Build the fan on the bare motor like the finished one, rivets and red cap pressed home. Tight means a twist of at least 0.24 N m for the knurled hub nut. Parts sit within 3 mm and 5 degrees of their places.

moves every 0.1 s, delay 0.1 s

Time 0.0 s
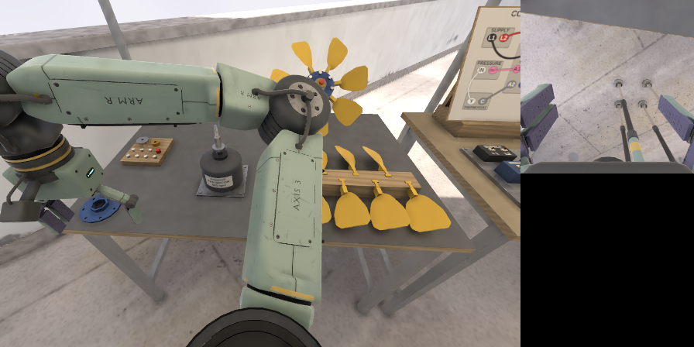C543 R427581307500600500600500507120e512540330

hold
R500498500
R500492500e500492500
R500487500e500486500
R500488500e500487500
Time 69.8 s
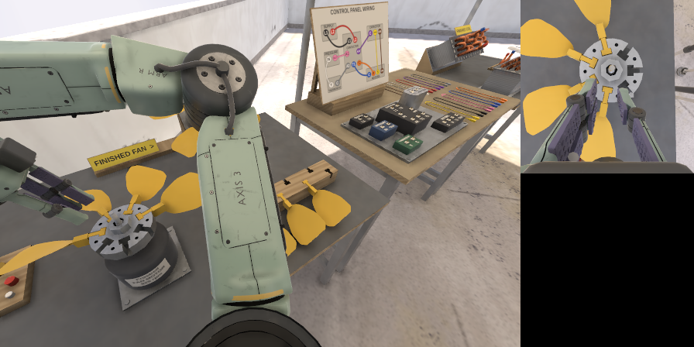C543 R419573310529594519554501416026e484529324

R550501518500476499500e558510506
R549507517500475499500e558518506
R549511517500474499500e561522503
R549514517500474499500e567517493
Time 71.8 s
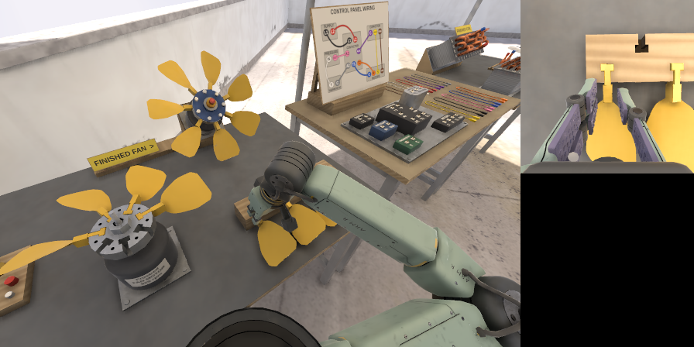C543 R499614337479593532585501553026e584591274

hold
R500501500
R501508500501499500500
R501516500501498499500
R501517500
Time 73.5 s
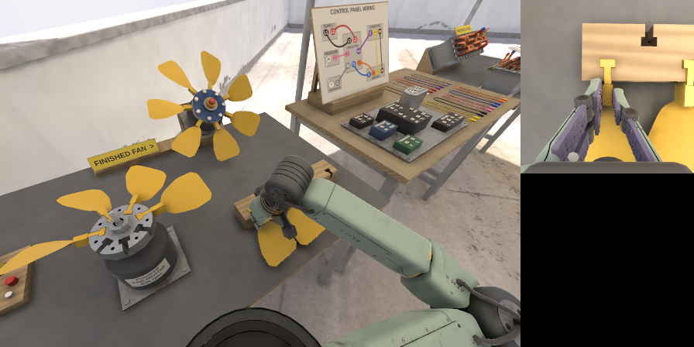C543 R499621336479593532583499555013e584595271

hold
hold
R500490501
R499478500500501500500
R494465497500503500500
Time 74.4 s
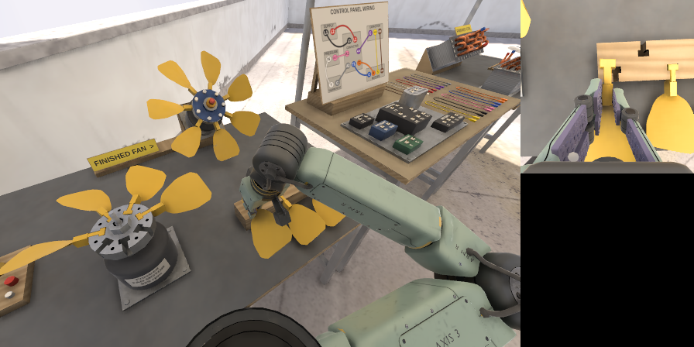C543 R494603334482593531587500549013e582579282

R457463477494515501500
R455467476494516501500
R455469476494516501500
R455471476494516502500
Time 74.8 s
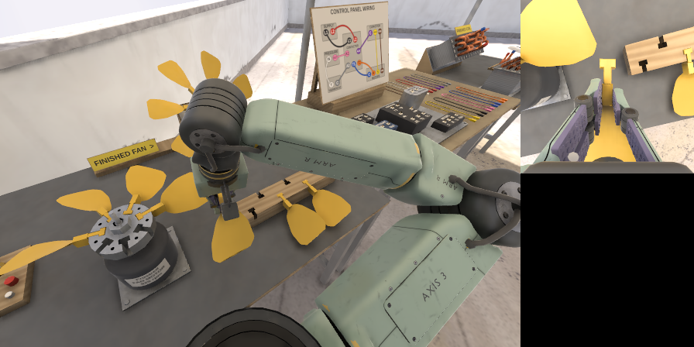C543 R476586324489595528596503529013e569553298

R453472476494517503500e452458526
R452474475495518503500e446473534
R452476475495517503500e442482535
R450477474495517503500e435490536
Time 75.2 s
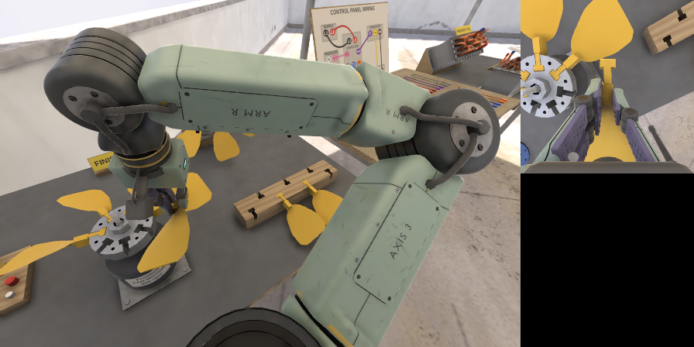C543 R457575314492597522600507504013e549535310

R450482474495516503500e434494531
R448490473495515503500e433495524
R449501473496515503500e436499519
R459519478497513504500e447513519
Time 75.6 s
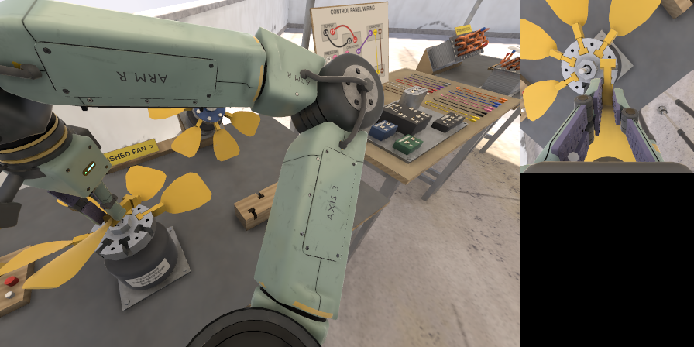C543 R435567302493598517597510479013e521531322

R470534484498510504500e466517515
R484535492498506503500e485514509
R495526497499503501500
R500514500
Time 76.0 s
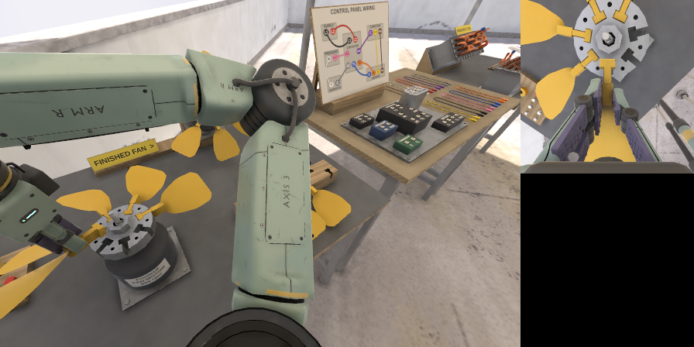C543 R421578295492599515593513464013e504535328

hold
hold
hold
R501501500500500501500
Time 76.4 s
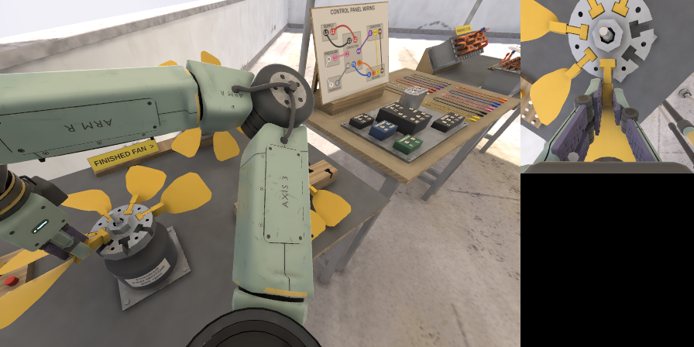C543 R421581295492599515592513464013e504536329

R500503500
R500505500
R501504501
hold
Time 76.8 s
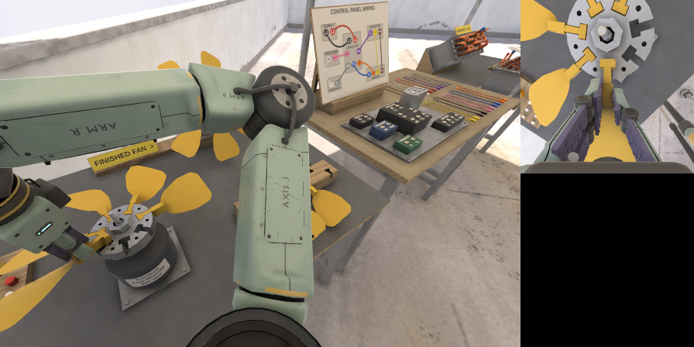C543 R421583295491599515592514464013e505537329

R502500501
R502501501
R501502501501500499500
R499502500503500497500
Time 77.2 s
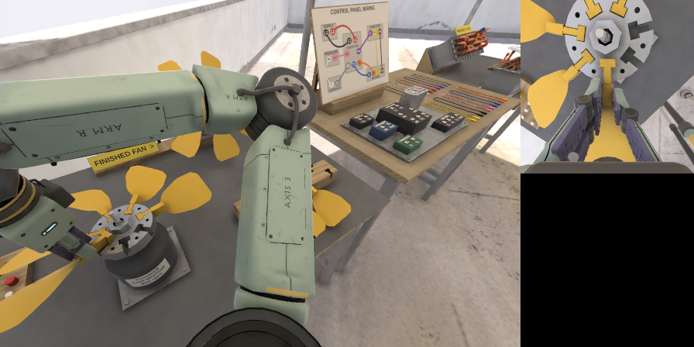C543 R422583296491598515592514464013e506538329

R498503499504500495500e484497500
R498504499505500494500e479502502
R498505498505500494500e478502502
R498505499505500494500e481497499
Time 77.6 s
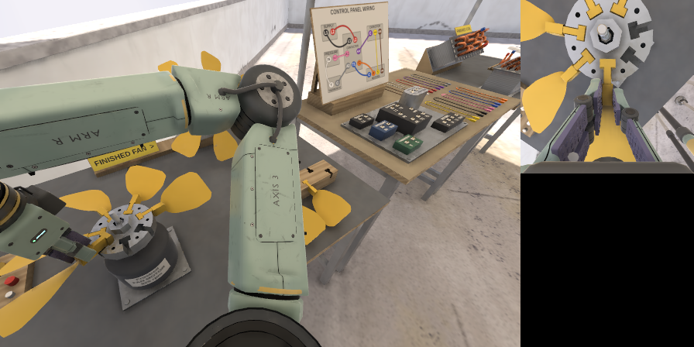C543 R421584295498598521593510465013e500537329

R498506499505500495500
R499506499504500495500
R499505499504499495500
R499505499503499495500
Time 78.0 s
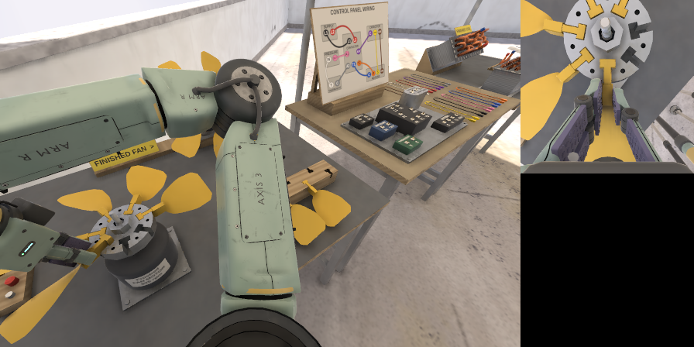C543 R420587294505596528594505466013e492534328

R500506499503499496500
R500505499503499497500
R501505499502499498500
R501505499501499499500
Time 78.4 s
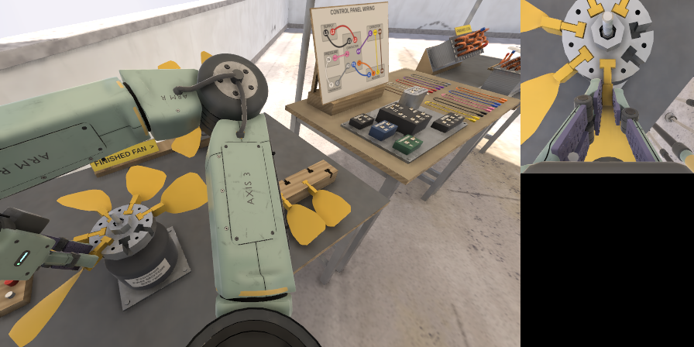C543 R420589294510594532595501467013e488532326

R501506499500499500500
R501505499
R500502500
hold
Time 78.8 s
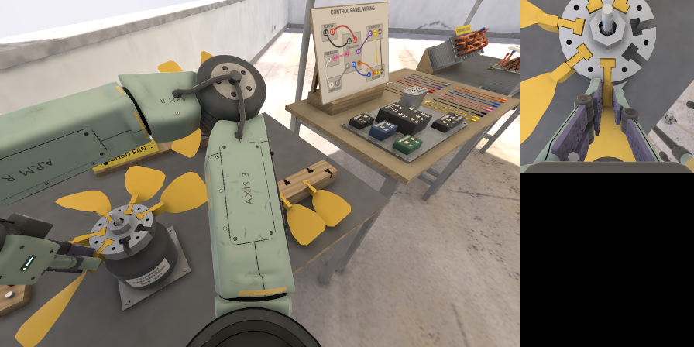C543 R420591294510594533595501469013e487533327

hold
R500500500500500500510
hold
hold
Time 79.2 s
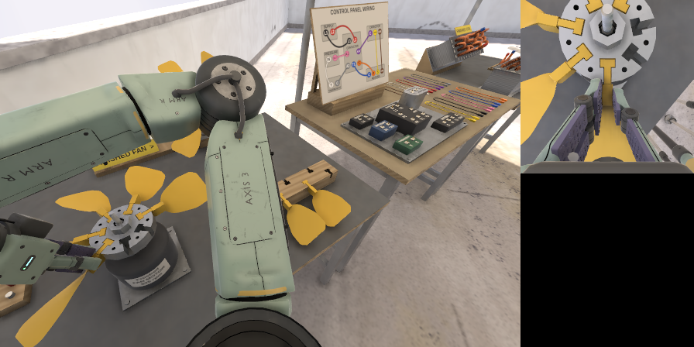C543 R420591294510594533595501468015e487533327

hold
hold
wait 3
R500487500
R500474500
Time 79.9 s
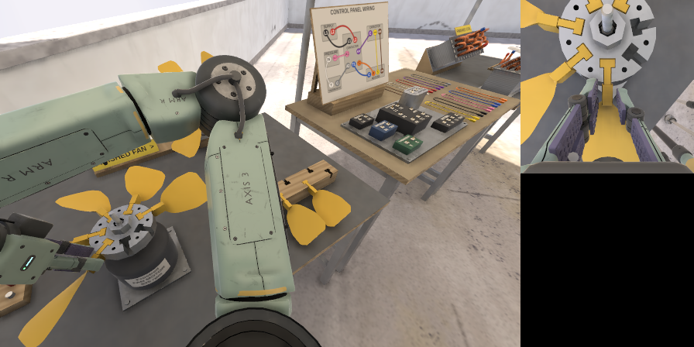C543 R420591294510594533595501468023e487533327

R500469500
R500473500
R500484500
R500495500
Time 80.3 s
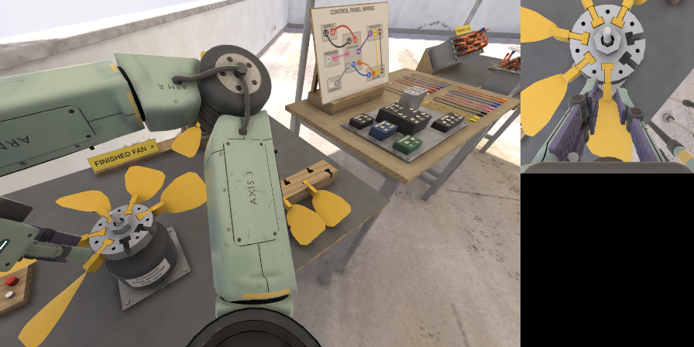C543 R420580294510594533595501468023e488529325

hold
hold
B498502501
B493508505
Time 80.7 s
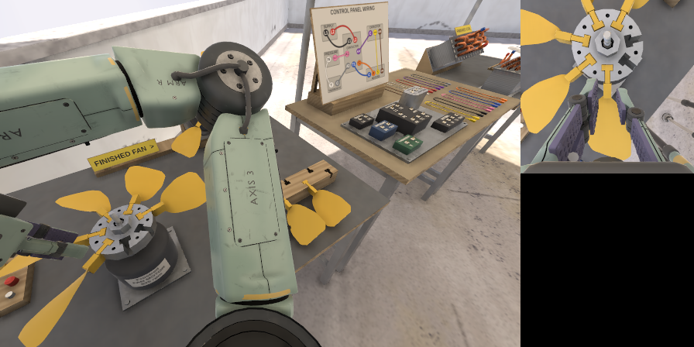C543 R420579294510594533595501468023e489529324

B485516510
B476524516
B470530520
B466535523
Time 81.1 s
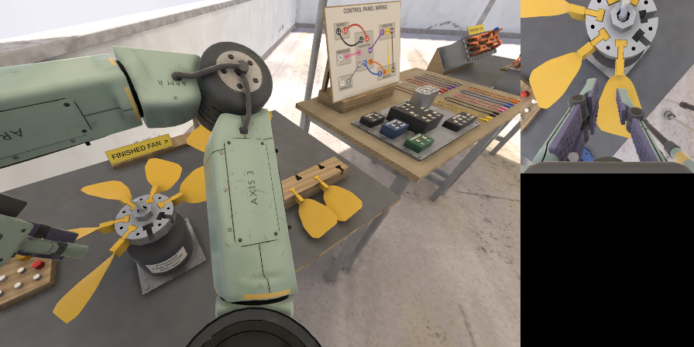C543 R420579294510594533595501468023e491529326

B463537524
B463537525
B465535523
B469531521
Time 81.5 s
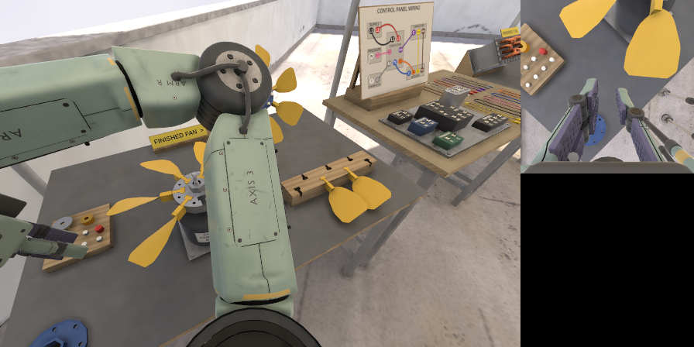C543 R420579294511594533595500468023e492529327

B474527518
B481520513
B489512508
hold
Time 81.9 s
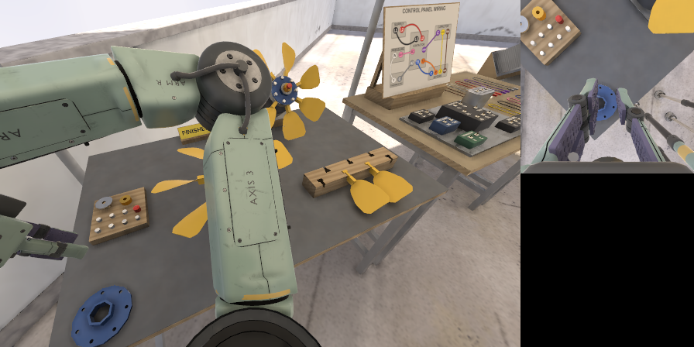C543 R421579294511594533595500468023e490529325

hold
hold
hold
hold
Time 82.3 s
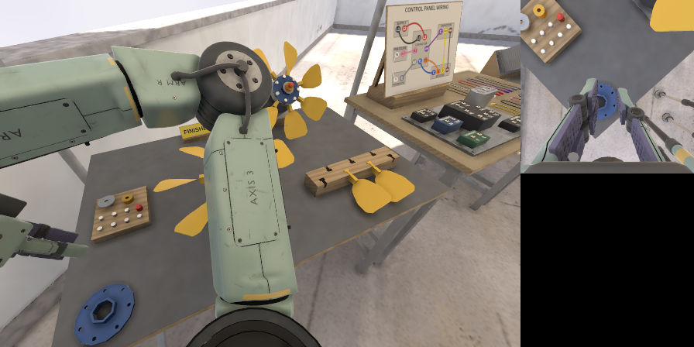C543 R420579294510594533595501468023e488529324

hold
R506491503500501500503
R514483508500503500500
R529486515500513500500
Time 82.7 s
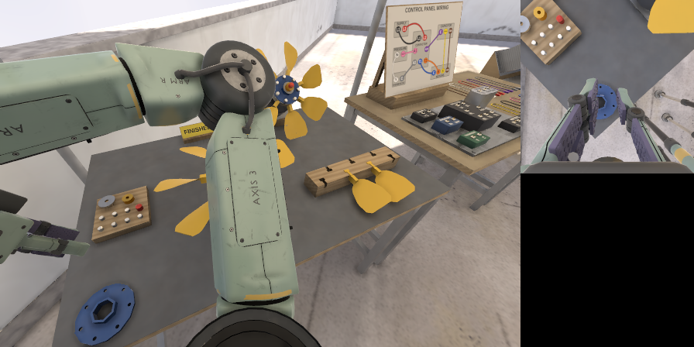C543 R422577294511594533594501467025e490528324

R541496521500524500500
R546502523500531499500
R546504523500534499500
R544505522500536499500
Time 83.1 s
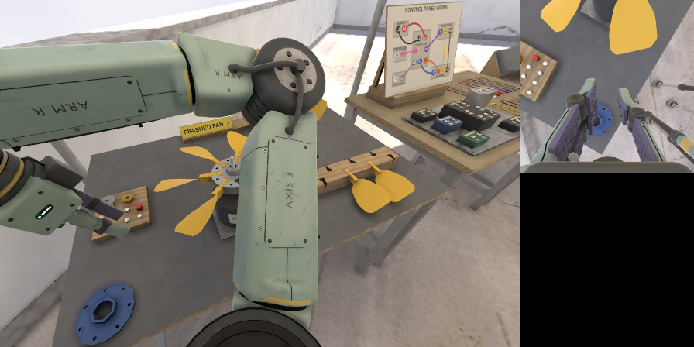C543 R439575303521594527577501436026e505527324

R542505521500536499500
R542506521500538499500
R541506521501539499500
R540506520501539499500
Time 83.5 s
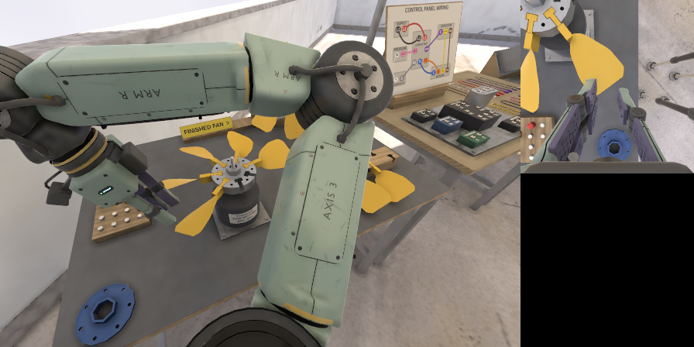C543 R457577312533594511533500405026e524527319

R539506519500540499500e536513491
R538507519500540499500e534517492
R537507519500540499500
R536506518500540499500
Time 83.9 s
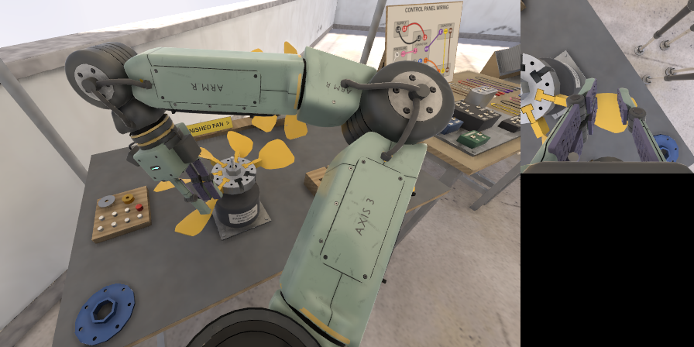C543 R474580320534594491474500404026e540531313

R535506518500540500500
R536507519500542500500
R536506519500542499500e527508479
R535506519500542499500e527515483
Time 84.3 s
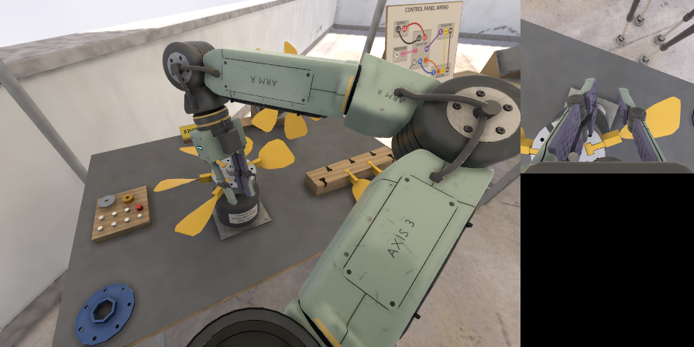C543 R489583328522593472423500437026e553532303

R534507518500540499500e524511481
R534507518500541499500
R535506518500542499500
R535506519500542500500e518506476
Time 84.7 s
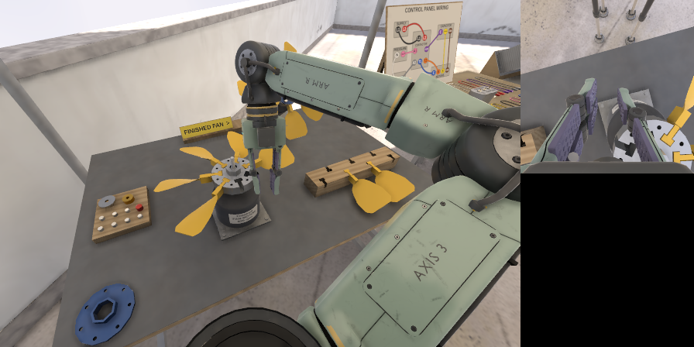C543 R504586336503593463400500493026e564536295

R534506520500541500500e520515480
R535506520500542500500e518513479
R534506520500541499500
R535506520500541499500e513505477
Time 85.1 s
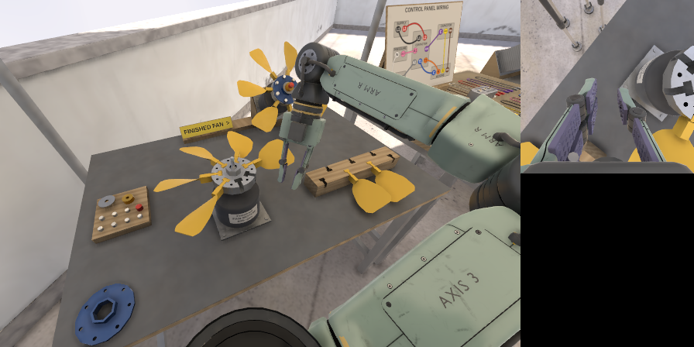C543 R519588345480593468415500553026e571540285

R535506520501541500500e515514480
R536507520500541500500e513512479
R537507521500541500500e509506480
R537507521500540499500e510511483
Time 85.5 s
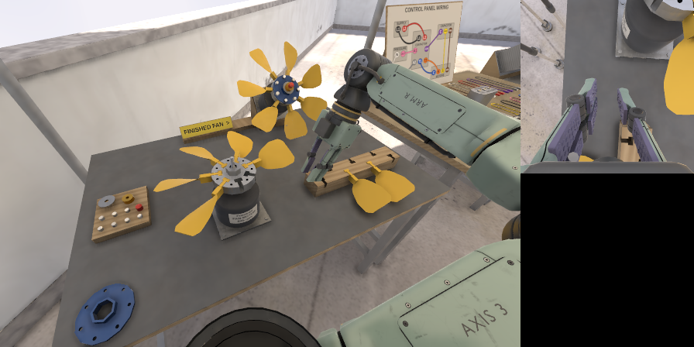C543 R534591353466593485461500592026e577544276

R537508521500540499500e509511484
R538509522500540500500
R539509522500539500500
R539510522501537499500
